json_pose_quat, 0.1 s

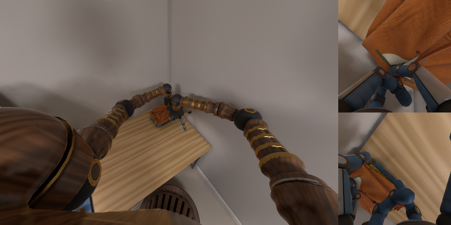R 708 160 136, 17 5 -99, -78 62 -10, 77, tips 0 -84 179, 140 0 161, 0 12 179, 26 0 113. L 878 236 84, 19 -15 -97, -77 60 -24, 0, tips 0 -3 170, -26 0 114, -1 -19 186, -139 0 161. Base. Head 18 50. Camera 113 26 954, 61 20 -77, 31 -95 0
{"right": {"position": [0.708, 0.160, 0.136], "rotation": [0.085, -0.438, 0.895, -0.016], "gripper": 0.077, "thumb": [0.000, -0.084, 0.179], "index": [0.140, 0.000, 0.161], "middle": [0.000, 0.012, 0.179], "ring": [0.026, 0.000, 0.113]}, "left": {"position": [0.878, 0.236, 0.084], "rotation": [0.054, -0.436, 0.892, -0.108], "gripper": 0.000, "thumb": [0.000, -0.003, 0.170], "index": [-0.026, 0.000, 0.114], "middle": [-0.001, -0.019, 0.186], "ring": [-0.139, 0.000, 0.161]}, "base": [0.000, 0.000, 0.000], "head": [0.313, 0.873]}

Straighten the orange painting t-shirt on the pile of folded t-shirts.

{"right": {"ring": [0.026, 0.000, 0.114]}, "left": {"position": [0.880, 0.235, 0.083], "rotation": [0.061, -0.435, 0.891, -0.118], "thumb": [0.000, -0.004, 0.169], "middle": [-0.001, -0.016, 0.185], "ring": [-0.140, 0.001, 0.160]}}
